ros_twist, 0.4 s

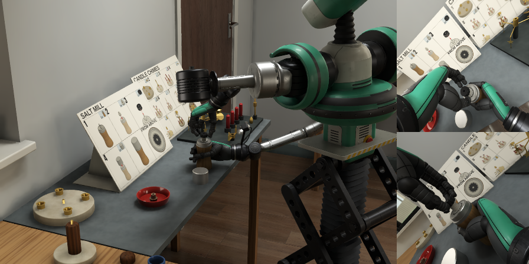R 426 285 65, 2 99 -10, 100 -1 5, 0, tips 15 36 121, 21 58 123, 5 40 115, -12 50 119, -27 96 107. L 423 246 142, 0 -1 -100, -91 -42 0, 33, tips 15 -23 124, 24 -70 125, 6 -70 125, -10 -41 66, -21 -39 59. Base. Camera -1098 1409 899, 75 -56 -37, -60 -80 0

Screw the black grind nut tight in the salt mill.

right_twist: {linear: {x: 0.000, y: 0.000, z: 0.000}, angular: {x: 0.00, y: 0.00, z: 0.00}}
right_gripper: {position: 0.000}
right_thumb: {thumb_x: 0.000, thumb_y: 0.000, thumb_z: 0.000}
right_index: {index_x: 0.000, index_y: 0.000, index_z: 0.000}
right_middle: {middle_x: 0.000, middle_y: 0.000, middle_z: 0.000}
right_ring: {ring_x: 0.000, ring_y: 0.000, ring_z: 0.000}
right_little: {little_x: 0.000, little_y: 0.000, little_z: 0.000}
left_twist: {linear: {x: 0.001, y: 0.001, z: -0.001}, angular: {x: -0.01, y: 0.00, z: 1.78}}
left_gripper: {position: 0.033}
left_thumb: {thumb_x: 0.000, thumb_y: 0.000, thumb_z: 0.000}
left_index: {index_x: 0.000, index_y: 0.000, index_z: 0.000}
left_middle: {middle_x: 0.000, middle_y: 0.000, middle_z: 0.000}
left_ring: {ring_x: 0.000, ring_y: 0.000, ring_z: 0.000}
left_little: {little_x: 0.000, little_y: 0.000, little_z: 0.000}
cmd_vel: {linear: {x: 0.000, y: 0.000}, angular: {z: 0.000}}
